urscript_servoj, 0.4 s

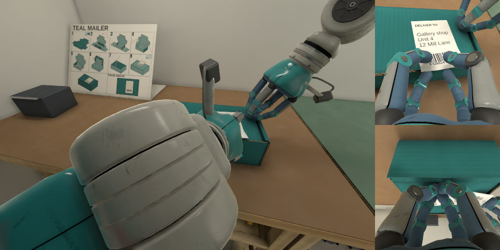R joints 80 42 -87 86 108 -50 -87, 493 -69 83, -1 47 -88, -73 60 33, 0, tips 0 -4 123, 6 0 123, 0 5 122, -6 0 124. L joints 13 6 -58 121 147 79 12, 394 4 89, 87 -20 -46, 24 -64 73, 26, tips 0 20 123, 19 0 123, 0 -20 123, -20 0 123. Torso joints 496. Base. Head 13 34. Camera 162 19 258, 81 18 -56, 22 -98 0
servoj([1.3949, 0.7323, -1.5244, 1.5027, 1.8806, -0.8648, -1.5112]) # right
rq_move(255) # right
set_thumb([0.000, -0.004, 0.123]) # right
set_index([0.006, 0.000, 0.123]) # right
set_middle([0.000, 0.005, 0.122]) # right
set_ring([-0.006, 0.000, 0.124]) # right
servoj([0.2340, 0.1101, -1.0050, 2.1111, 2.5697, 1.3784, 0.2114]) # left
rq_move(202) # left
set_thumb([0.000, 0.020, 0.123]) # left
set_index([0.019, 0.000, 0.123]) # left
set_middle([0.000, -0.020, 0.123]) # left
set_ring([-0.020, 0.000, 0.123]) # left
set_torso([0.496])
set_base([0.000, 0.000, 0.0000])
set_head([0.2200, 0.5992])

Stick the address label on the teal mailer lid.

servoj([1.3864, 0.7235, -1.5278, 1.4903, 1.8807, -0.8652, -1.5185]) # right
set_thumb([0.000, 0.022, 0.102]) # right
set_index([-0.028, 0.000, 0.091]) # right
set_middle([0.000, -0.028, 0.092]) # right
set_ring([0.030, 0.000, 0.090]) # right
servoj([0.2535, 0.0999, -0.9845, 2.1174, 2.5920, 1.3960, 0.1908]) # left
set_middle([0.000, -0.019, 0.123]) # left
